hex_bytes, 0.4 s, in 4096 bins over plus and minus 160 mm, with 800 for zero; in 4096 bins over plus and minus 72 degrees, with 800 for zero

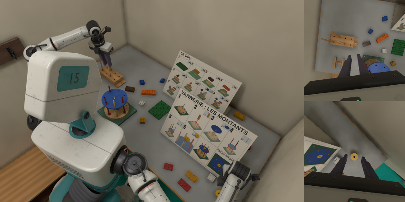R 317 985 269, 0 100 0, -14 0 -99, 56. L -267 795 950, 8 99 15, 90 -1 -44, 24. Base. Camera 1812, 0 77 64, 100 0 0

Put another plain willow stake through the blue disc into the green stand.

8008008008008008008F6B2F5309FB8327DD6F9D0D800800800
